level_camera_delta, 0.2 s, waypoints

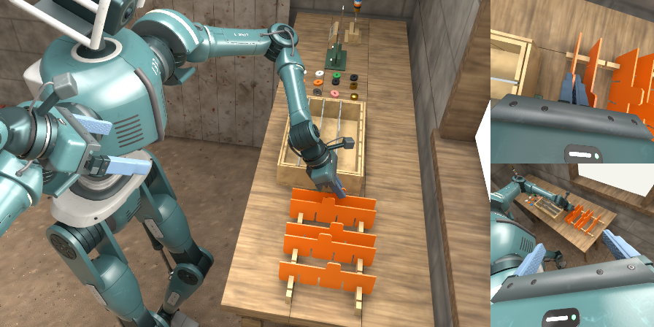R -188 490 576, 64 58 50, 62 -1 -78, 110. L 255 946 925, 53 84 -10, -19 0 -98, 3. Base. Camera 1031, 0 67 74, 100 0 0

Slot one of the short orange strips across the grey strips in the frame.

L500483500500500500497 B500500500
